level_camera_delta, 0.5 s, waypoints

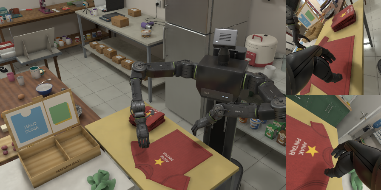R -29 1025 1149, 0 100 0, 19 0 -98, 42, tips 12 12 105, 18 67 105, 3 67 105, -10 67 102, -23 69 92. L 284 1033 1231, 1 100 0, 98 -1 -19, 42, tips 12 -12 105, 18 -67 105, 3 -67 105, -10 -67 102, -23 -69 92. Base. Camera 1138, -2 53 85, 100 4 0

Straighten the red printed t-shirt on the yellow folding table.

R451556469499459500501t500500500i500500500m500500500r500501500l500500500 L413548591501575500501t500500500i500500500m500500500r500499500l500500500 B500500500
